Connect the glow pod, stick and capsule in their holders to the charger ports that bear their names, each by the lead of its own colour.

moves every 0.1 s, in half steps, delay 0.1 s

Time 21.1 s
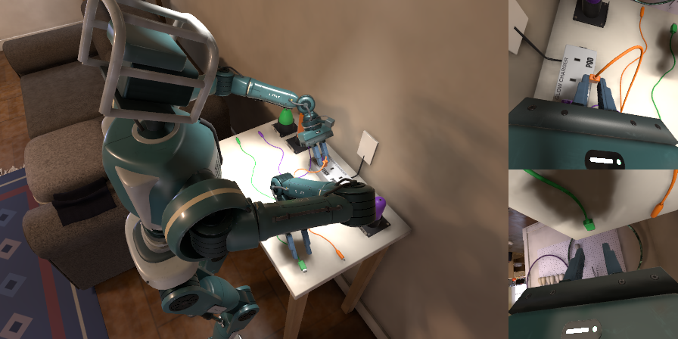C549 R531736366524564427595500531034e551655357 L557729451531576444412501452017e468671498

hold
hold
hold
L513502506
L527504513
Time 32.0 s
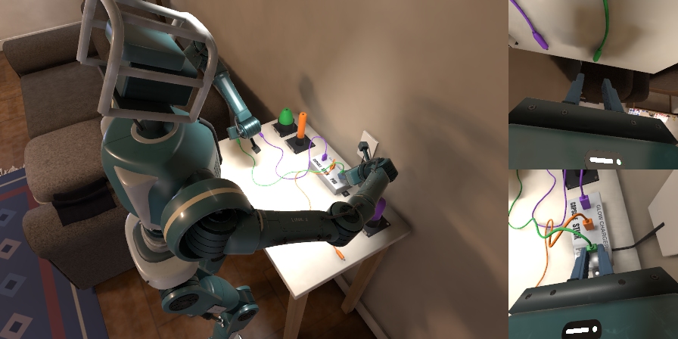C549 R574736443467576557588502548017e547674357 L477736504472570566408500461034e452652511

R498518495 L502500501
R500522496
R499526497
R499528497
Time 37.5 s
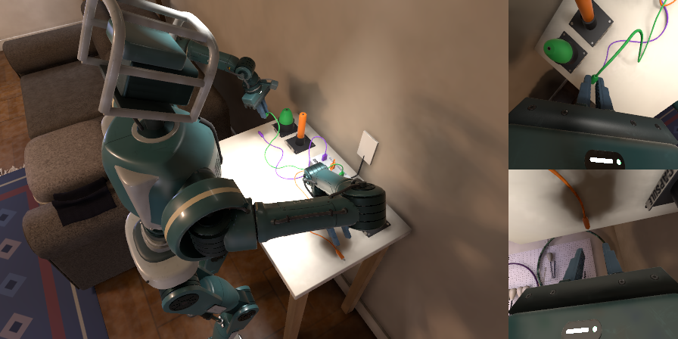C549 R562734376537571440585500552034e553648351 L507717506533594498450516415010e417646517

L546484511478484473500
L547488514478486473500
R499500502500500500500 L545492518478486473500
L540500518477486475500
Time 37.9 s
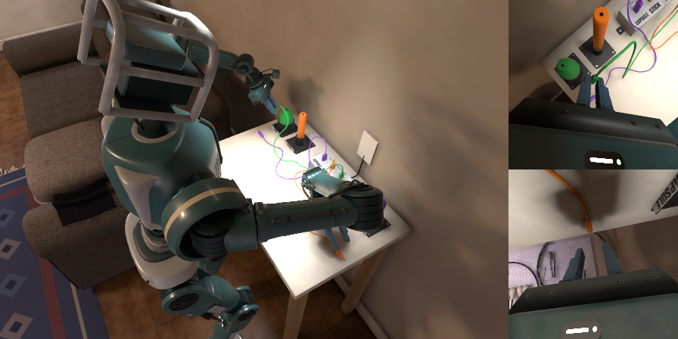C549 R561736375537570439585500552034e553650352 L517714509552585488463510408010e416648517

L536504518478486476500
L529506519483488480500
L521506517487492485500
L509506509494496490500
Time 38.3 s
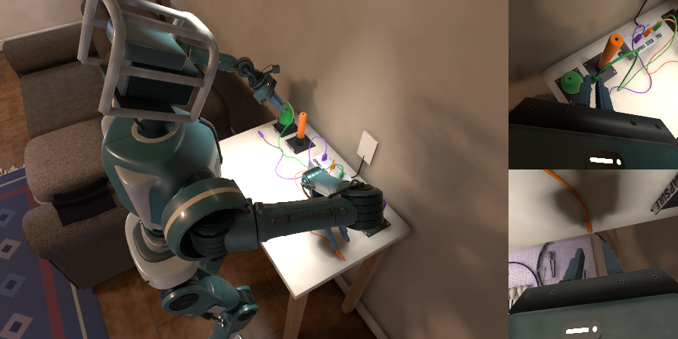C549 R561736375538570439585500552034e553650352 L524715513566573482473501404010e416651517

hold
hold
L500500500
hold
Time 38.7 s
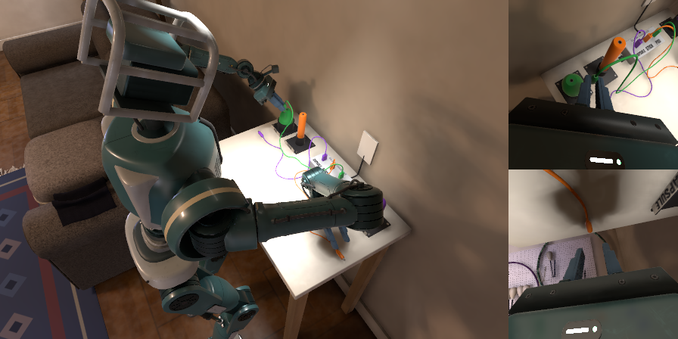C549 R561736375538570439585500552034e553650352 L525716514568571482474501404010e416652517

hold
hold
hold
hold
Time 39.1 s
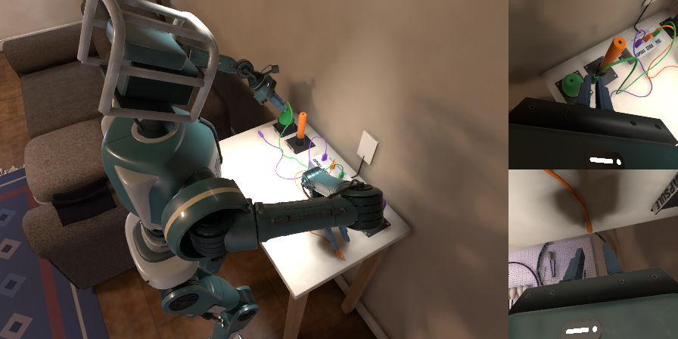C549 R561736375538570439585500552034e553650352 L525716514568571482474501404010e416652517

hold
hold
L504500515
L507502530
L509504540
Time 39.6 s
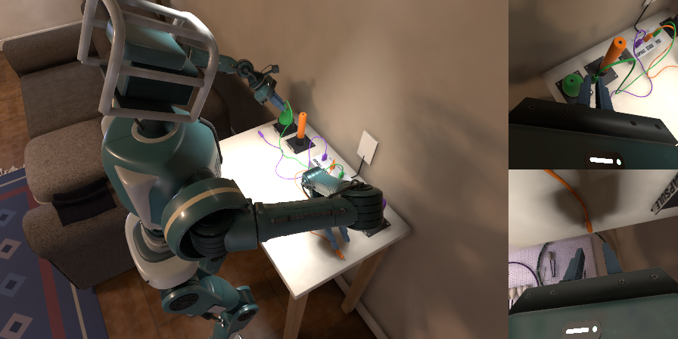C549 R561736375538570439585500552034e553650352 L525716515568571482474501404010e417652517

L510506538
L506508529
L504510520
L504512511
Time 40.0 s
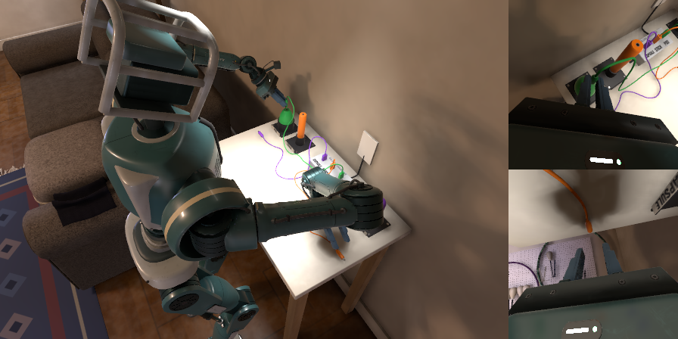C549 R561736375538570439585500552034e553650352 L527717522568571482474500404010e420654517

L504512504
L503512504
L504510502
L504510502
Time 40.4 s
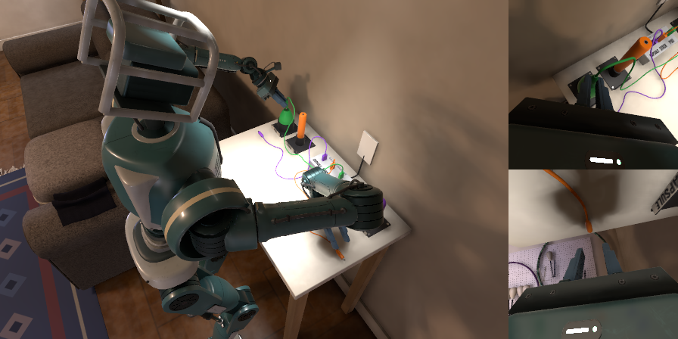C549 R561736375538570439585500552034e553650352 L528720524568571482474501404010e421655517

L502508501
L500510500
L500512500
hold
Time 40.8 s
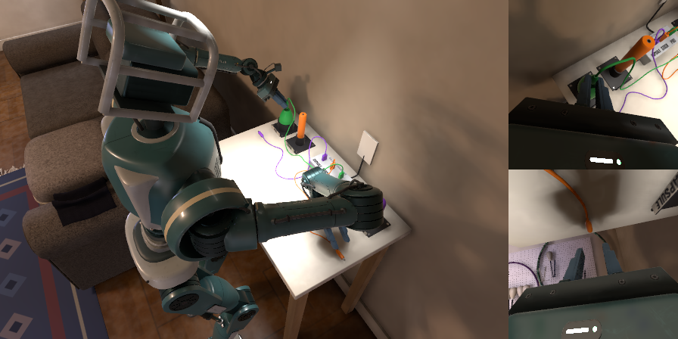C549 R561736375538570439585500552034e553650352 L528721524568571482474501404010e422656516

hold
L498512499
L498516499
L498520499
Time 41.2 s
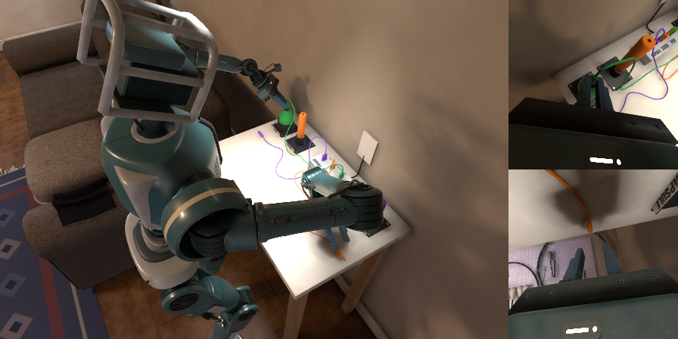C549 R561736375538570439585500552034e553650352 L528721524569570482474501404010e422656516

L500524500
L500526500
L498528499500500504500
hold
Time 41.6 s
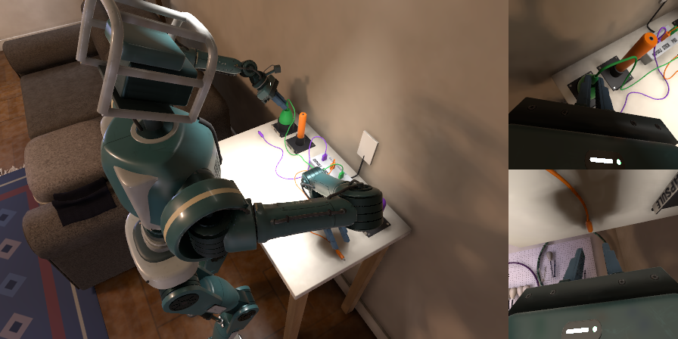C549 R561736375538570439585500552034e553650352 L528723524569570482474501403010e422657516

L498518499
R502500501 L500510500
L502502501
hold
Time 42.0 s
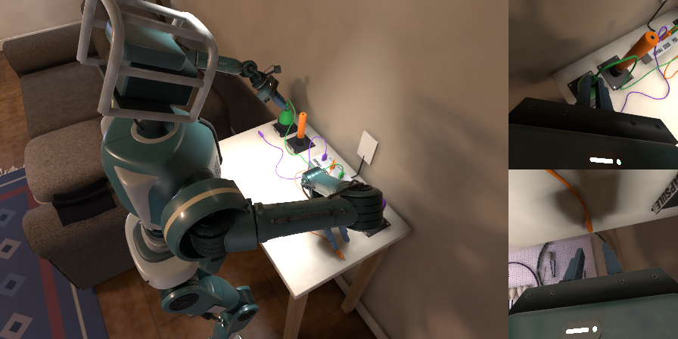C549 R561736375538570439585500552034e553650352 L528723524569570482474500403010e422657516

hold
hold
R502516496500502500500 L500502500500500500524
R504534491500504500500
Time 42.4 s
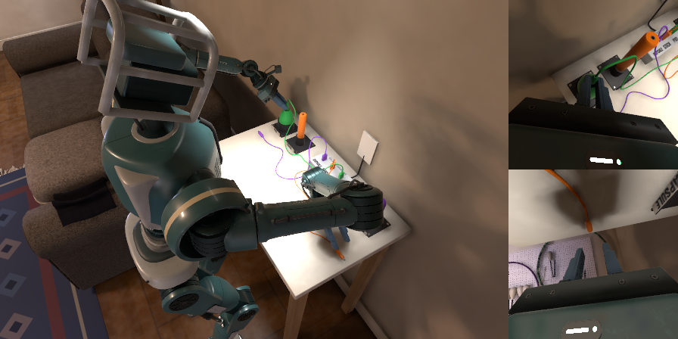C549 R561736375537570439585500552034e553650352 L528723524568571482474500404010e422657516

R504544491500504500500 L502500501
R503542495500504500500 L499496502
R501538498 L490486502
R500532500 L482476505
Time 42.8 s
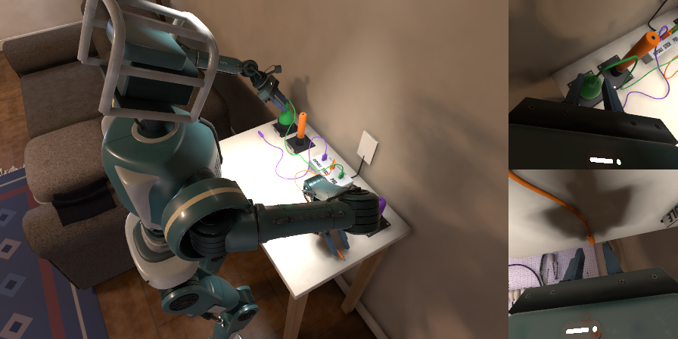C549 R562745373535569437587500549034e552656353 L528722524568571482474500404034e422657516

R498520499 L477472506
R500510500 L477474506
L485484504
R500502500
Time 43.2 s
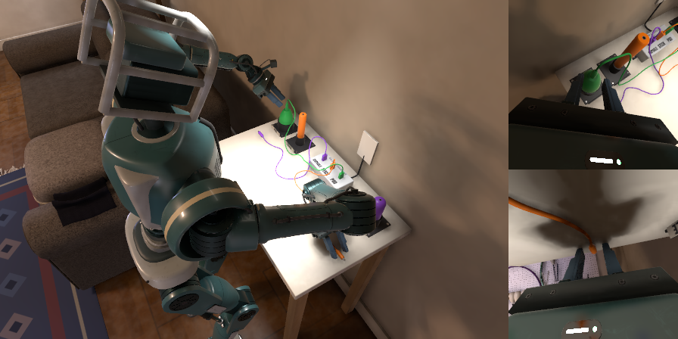C549 R562748373536569437587500550034e552659354 L523717525568571482474501403034e417655516

hold
R500502500500500500466
L500500500
hold
hold
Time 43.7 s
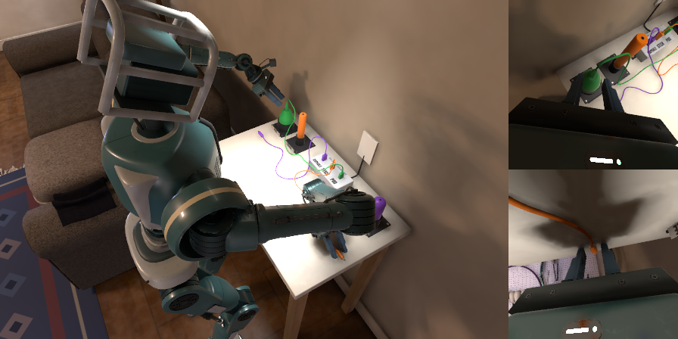C549 R562748373536569437587500550024e551659354 L523716525568571482474500404034e416654516

hold
hold
hold
hold
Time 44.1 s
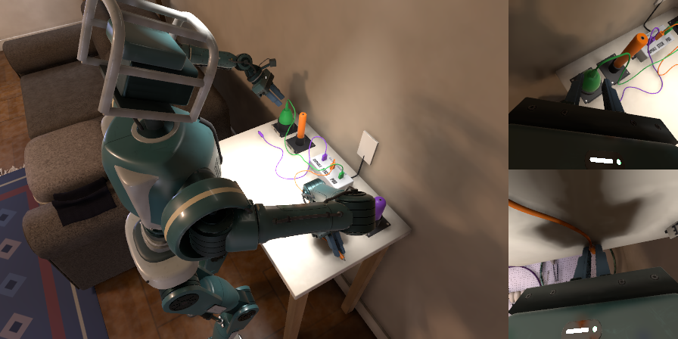C549 R562748373536569437587500550010e552659354 L523716526568571482474500404034e416654516

R496476507 L487496496506504510500
R493450519504500502500 L471492490514508518500
R484434541516504503500 L458492486518510522500
R476436562528508507500 L452498481521512526500e484474501
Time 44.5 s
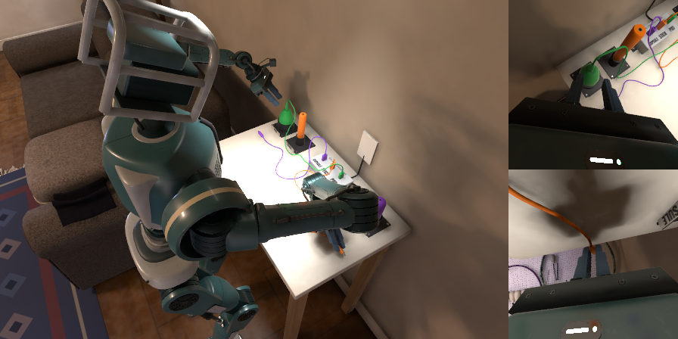C549 R561742376535571439587500549010e552656354 L519715524561577484470504405034e415652517

R472442580533510510500 L449504477522514527500
R470448588535510511500 L451506473522516529500
R467454593536510509500 L449508473522514529500
R466458595536510509500 L448510474522514529500
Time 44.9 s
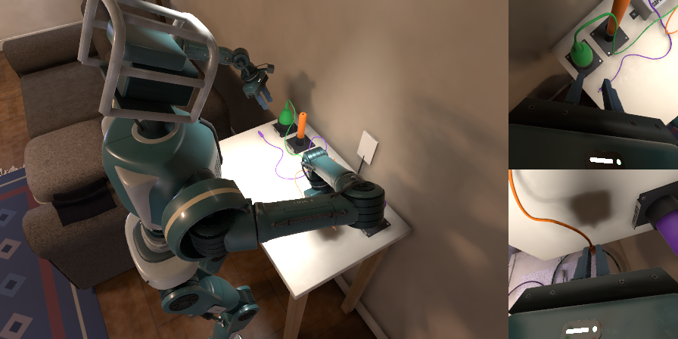C549 R555730393526586456590494542010e553648352 L508716519543590492458512410034e412648516

R466462599538510510500 L450510475522514529500
R466464599538510510500 L452510476522514529500
R466464599538510510500 L451510473523514529500
R467464602538508510500 L451510473523514529500
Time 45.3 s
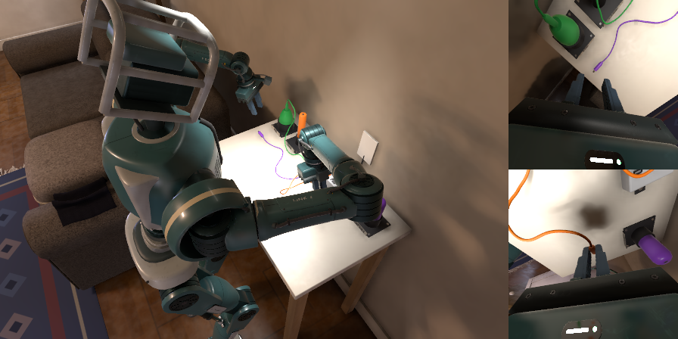C549 R548721415518596480594489533010e552646355 L498718514524597504447516417034e411647516

R467466602538508510500 L452512474522514529500
R467468604538510510500e490500529 L452512476522514529500e520494501
R469468603538510510500e490502533 L450514475522514529500e526494502
R470468606538510510500e489504532 L452512474523514529500e530496503
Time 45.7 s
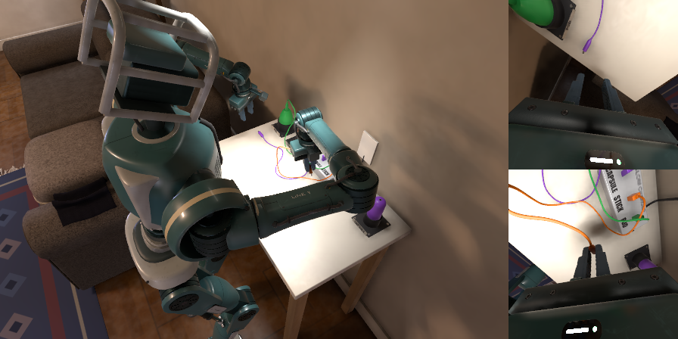C549 R541714437511599505597488523010e551646361 L487720508504598519435517426034e414646517

R471470604538510510500 L452514474522514529500e535500502
R472470607538510510500 L454514475522514529500
R472470607538510510500 L455514478522514529500
R474472607538510510500 L455516478522514529500
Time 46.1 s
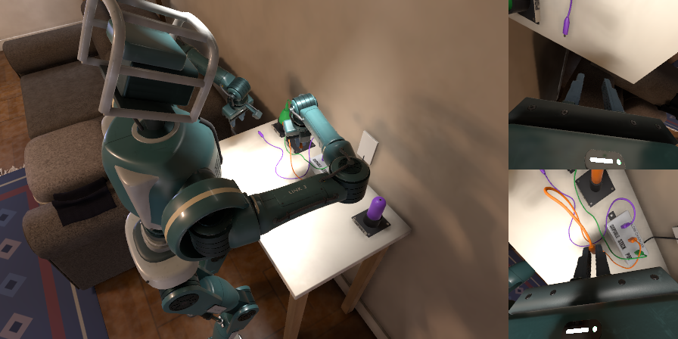C549 R535707459505595531599491512010e548648368 L477723503487593535424514437034e420646517

R476472607538510510500 L456520476522514529500
R478474607538510508500 L458522477523514529500
R485478607537510507500 L462524481522514529500
R492484601534508508500 L468528484519512525500
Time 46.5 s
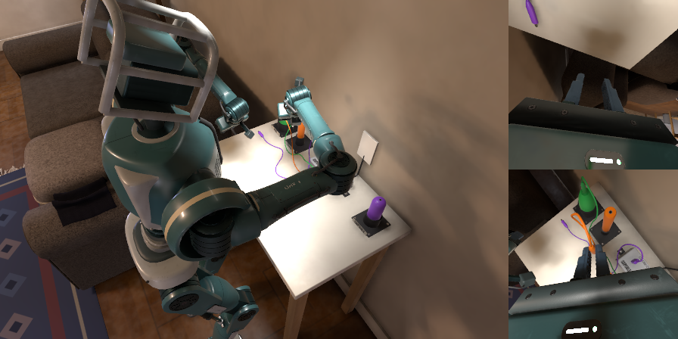C549 R530702482502584555600495503010e543652377 L468727498473581552415507447034e431649517

R505496580530508508500 L477534488515508519500
R515506554524506505500 L486534493509506513500
R515506528 L493522496
R507504508 L497508496
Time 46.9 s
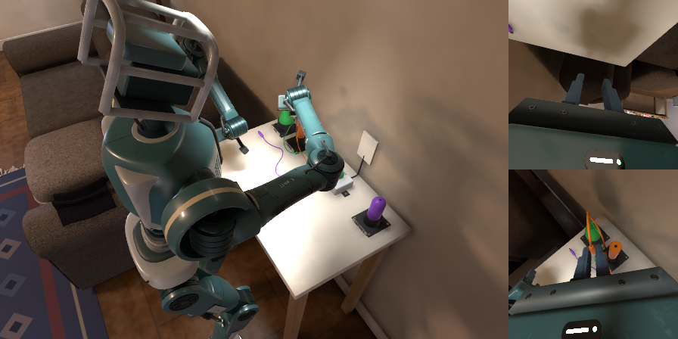C549 R532701497501572570600500498010e538658384 L463734496467572561412500453034e442655514

L498500499500500500500
hold
hold
hold
hold
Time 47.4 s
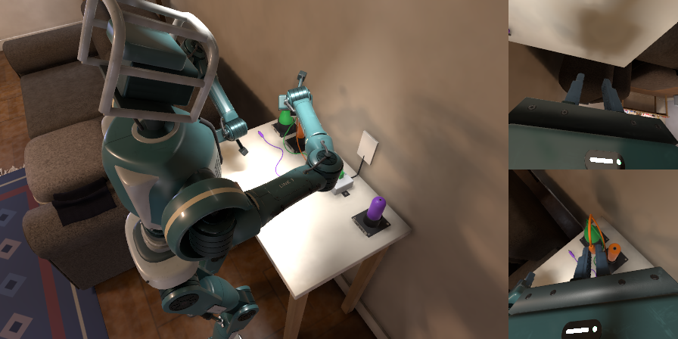C549 R532701497502571570600500498010e538658385 L463734496467572561412500453034e442655514

R515500501
R532502503
R542504501502500501500
R542506501
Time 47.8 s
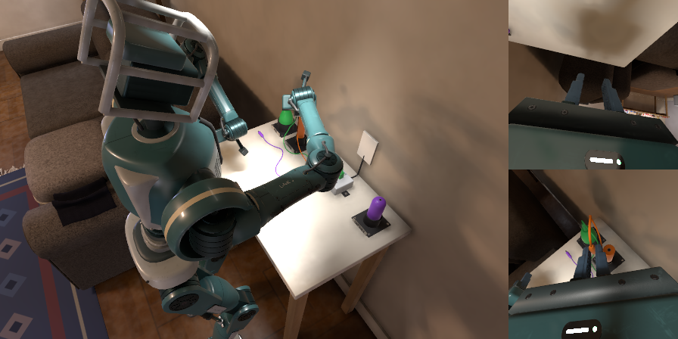C549 R536702498502572570600500498010e538658385 L463734496467572561412500453034e442655514

R533506501
R519506503
R510508503
R505510503
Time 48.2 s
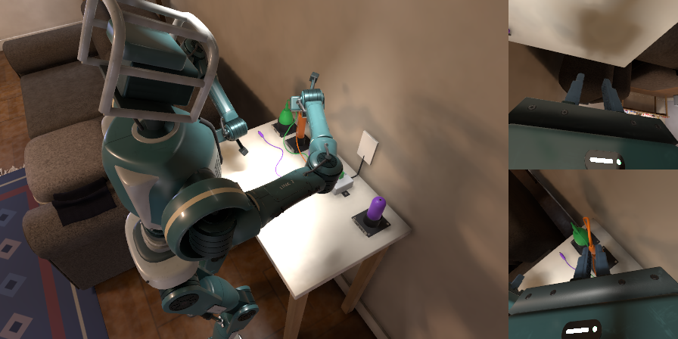C549 R542703498501571570600500498010e537660385 L463734496467572561412500453034e442655514

R503512504
R501512503
R502512501
R502510501
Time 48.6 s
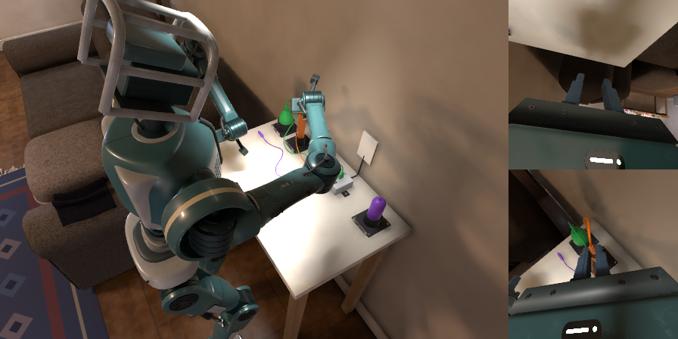C549 R543705498501571570600500498010e537661385 L463734496467572561412500453034e442655514

R502508501
R500508500
hold
hold
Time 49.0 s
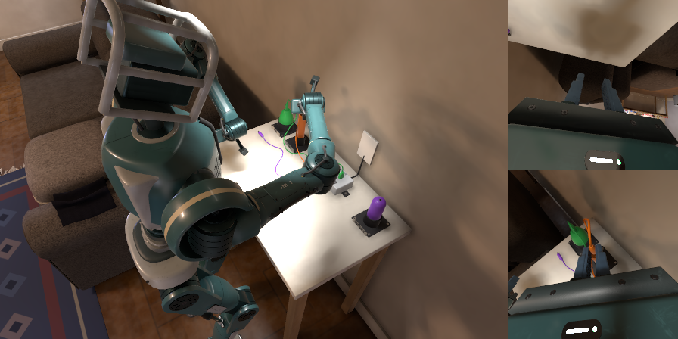C549 R543706499501571571600500498010e536662386 L463734496467572561412500453034e442655514

hold
R500510500
R500514500
R501518498
R501524498
R501526498
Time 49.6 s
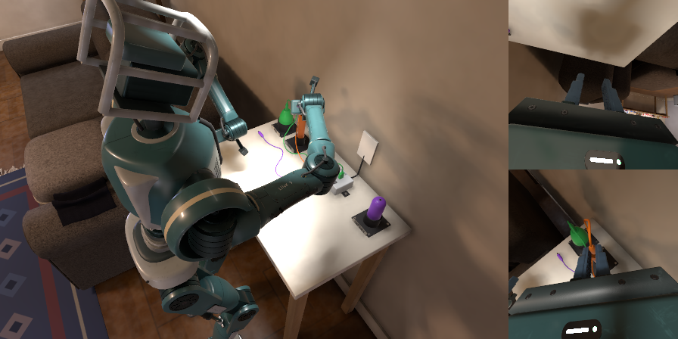C549 R543707499502570571600500498010e536663385 L463734496467572561412500453034e442655514

R501528498 L502502501
hold
R501516498
R502510501
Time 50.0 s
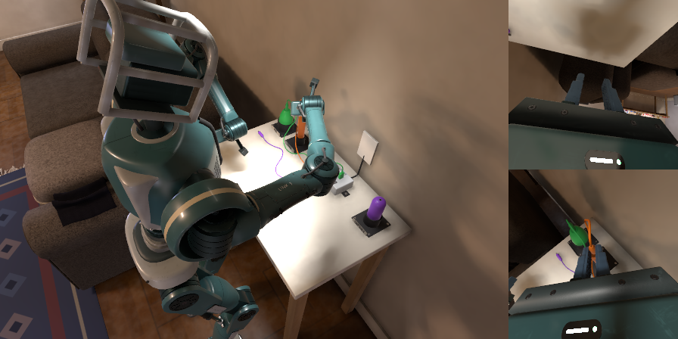C549 R543708499502570572600500498010e536663385 L463734496467572561412500453034e443656514

R502502501
hold
hold
hold
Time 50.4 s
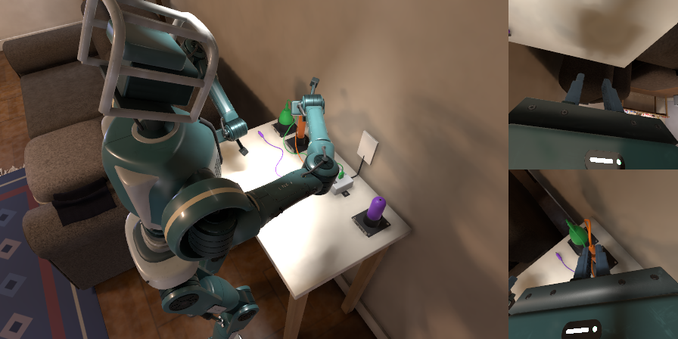C549 R543708499501571570600500498010e536663386 L463734496467572561412500453034e443656514

R502500501500500500524 L523486512
L549472527502500501500e520474496
L575468537
R499496497 L589472542504502502500
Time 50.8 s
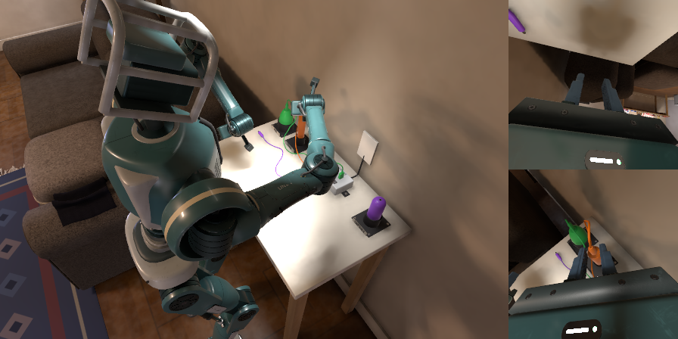C549 R543708499501571570600500498028e536663386 L470731499467571562412500453034e444653514

R499478479498500499500 L596480545
R501462453494500499500 L598492546
R501466420482496496500 L594508544503500499500
R500486395472492493500 L583524539504502500500
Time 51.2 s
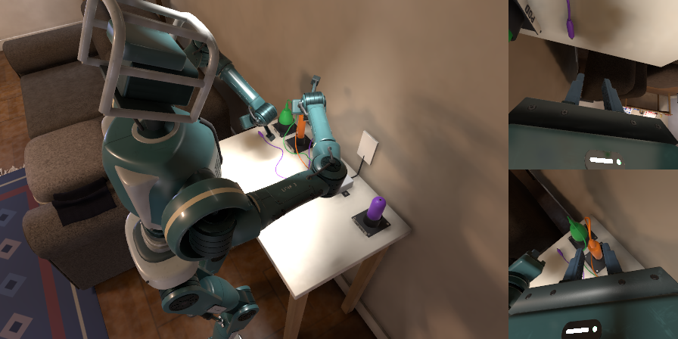C549 R543703492502573568600499498034e540660382 L490728509466570563412500453034e453650511

R501502385466490492500 L557540528
R501512380464490491500 L530544515
R501516380464490491500 L511532505
R502518378464490491500e522468446
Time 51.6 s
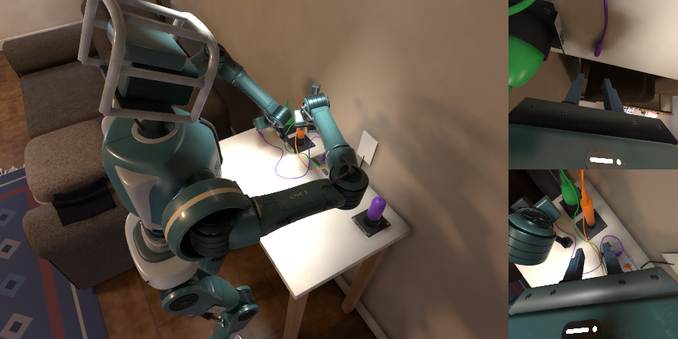C549 R543703468503587549600493505034e548653368 L501735514466569564412500453034e462654506

R502520378463490493500 L500502500
R502520378463492493500
R502520378463492493500
R504522379464490491500
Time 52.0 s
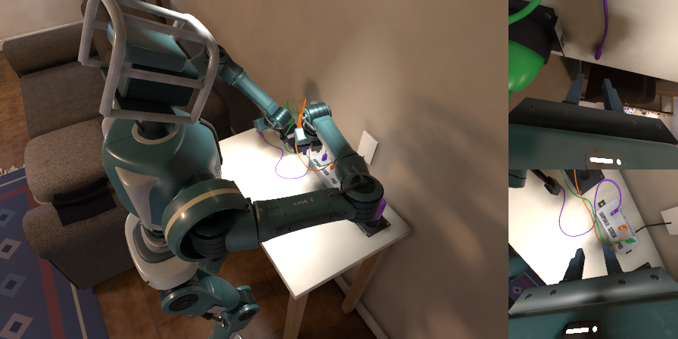C549 R543707443506596527599490514034e552648356 L501736514467569564411501454034e462656506

R505524377464490491500
R504522379463490493500
R502524378462492492500
R504522379464492491500
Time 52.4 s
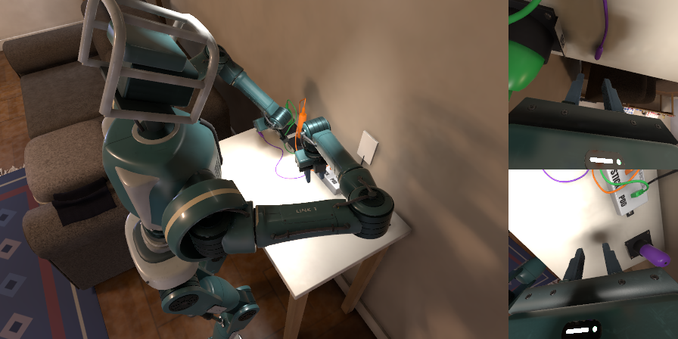C549 R544712417511599503597489523034e554645345 L501736514467569564411501454034e462656506

R506524380464490491500e501486458
R506524380463490493500
R505524382464490491500
R505524382464492491500
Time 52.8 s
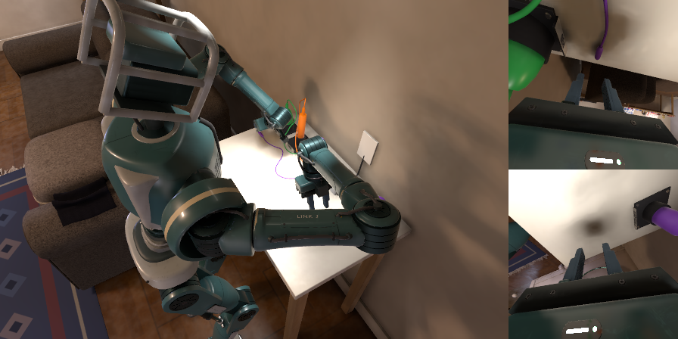C549 R545717392517596478594490533034e554642336 L501736514467569564411501454034e462655505

R505524382464492491500
R505526382464492491500
R504530384464490491500
R504532388464490491500e496512471
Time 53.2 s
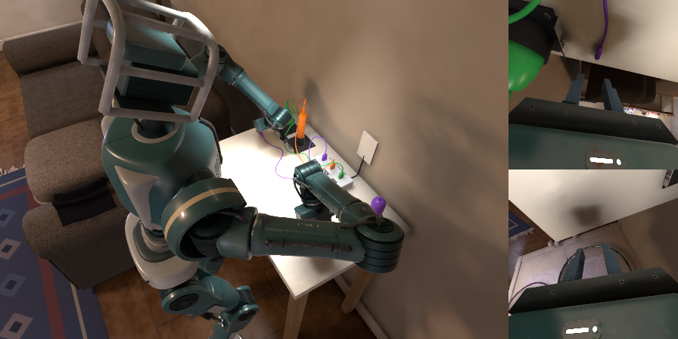C549 R545722367525586457591494541034e553644327 L501736514467569564411501454034e462655505

R503536394466492492500e497514479
R505538404470494494500
R502542428479496497500
R502542454
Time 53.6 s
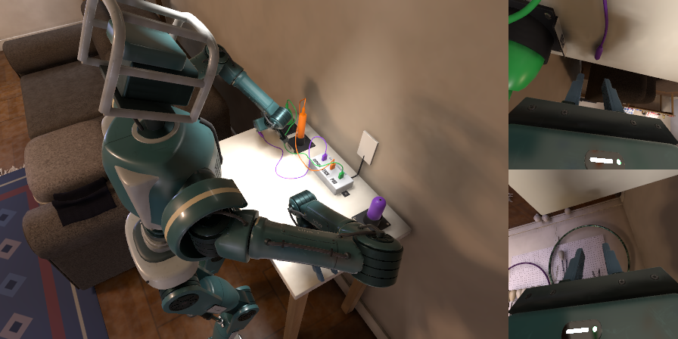C549 R546730345532573440588499547034e552647321 L501736514467569564411501454034e462655505

R500528478498500499500
hold
hold
hold
hold
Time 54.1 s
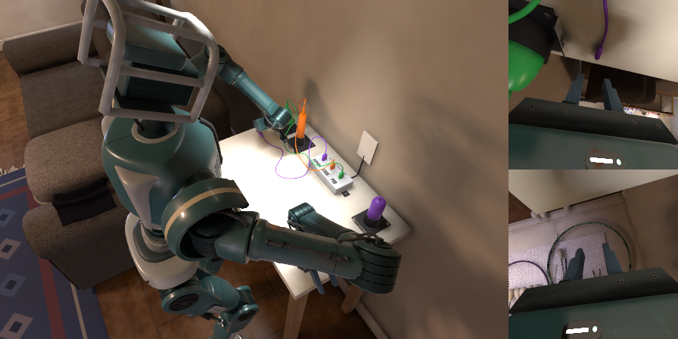C549 R546734341533572438588500547034e552650320 L501736514467569564411501454034e462655505

L501518498499498502500
L502534496499496502500
L502544496499496502500
L502544496500496500500
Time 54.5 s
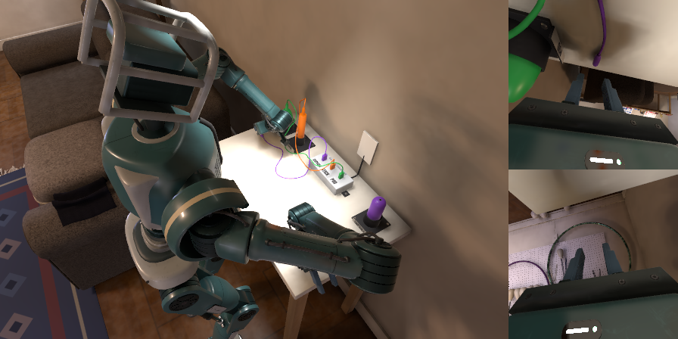C549 R546734341533572439588500547034e552650320 L501740513465569563412500452034e464658504

L501538498
L501530498
L500520500
L500512500
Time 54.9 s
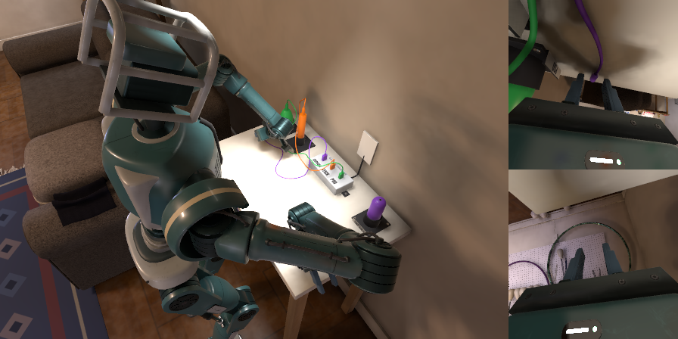C549 R546734341533572439588500547034e552650320 L501748513464569563413499451034e466663502

hold
hold
L500502500498500499466
hold
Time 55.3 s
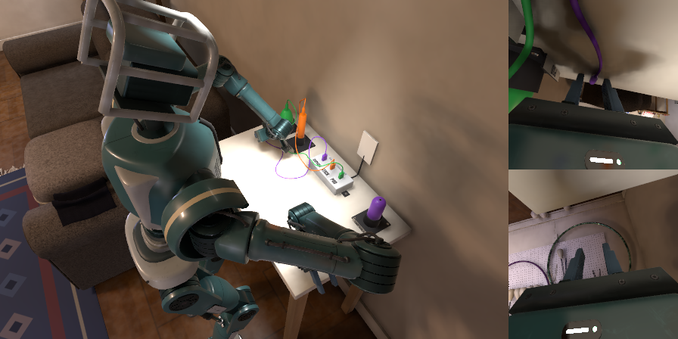C549 R546734341533572439588500547034e552650320 L501749513464569563413500451034e466664501

hold
hold
hold
hold
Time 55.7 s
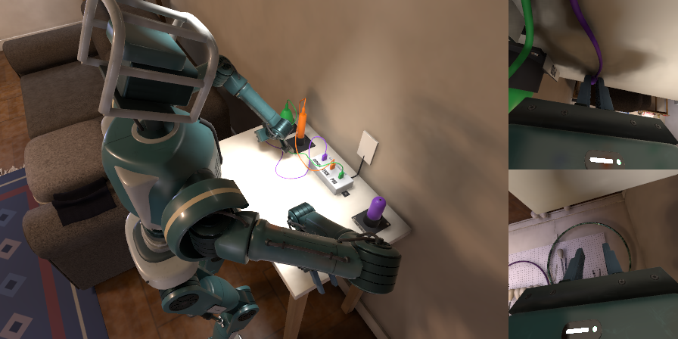C549 R546734341533572439588500547034e552650320 L501749513464569562413499451010e466664501

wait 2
L505478494
L512454481498500499500
L526440457491496491500
L536440435485492481500
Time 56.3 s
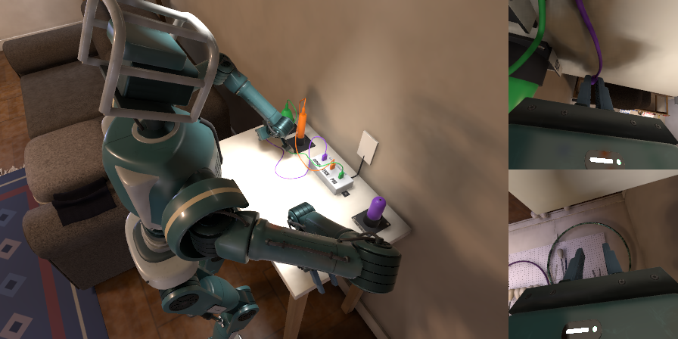C549 R546734341533572439588500547034e552650320 L502744511465570562413500451010e466661502

L547446423480490477500
L552456417477490475500
L558462410477488475500
L559466408476488472500
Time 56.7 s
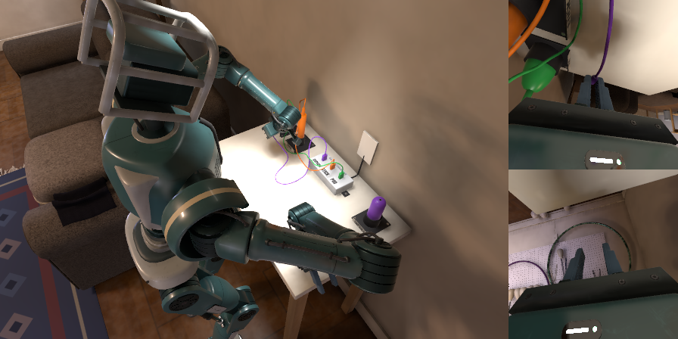C549 R546734341533572439588500547034e552650320 L512733496473583550417506445010e467655502

L559470407476490472500
L559472408477490475500e525492481
L562472406477488475500
L562474406476488472500
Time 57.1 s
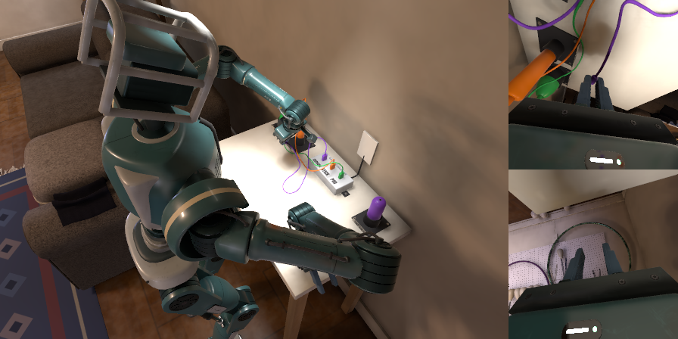C549 R546734341533572439588500547034e552650320 L524726476487594533423511437010e472654499

L561476408476490472500
L562476406476490472500
L564476407476490472500
L564476407476490472500
